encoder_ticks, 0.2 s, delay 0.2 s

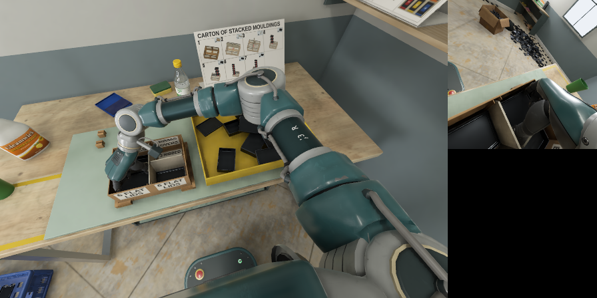R joints 84 6 -102 83 117 -53 -59, 419 198 58, 1 0 -100, -54 84 0, 55, tips 13 -1 125, 14 94 126, 6 44 74, -10 40 66, -21 39 60. Torso joints 648. Base. Camera 123 -20 577, 55 -15 -83, -26 -97 0
3008,2116,884,2990,3384,1448,1377,55,13,-1,125,14,94,126,6,44,74,-10,40,66,-21,39,60,648,0,0,2048

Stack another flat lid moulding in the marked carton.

3008,2116,884,2989,3383,1448,1377,40,14,9,125,15,82,125,6,44,74,-11,40,66,-21,39,59,648,0,0,2048
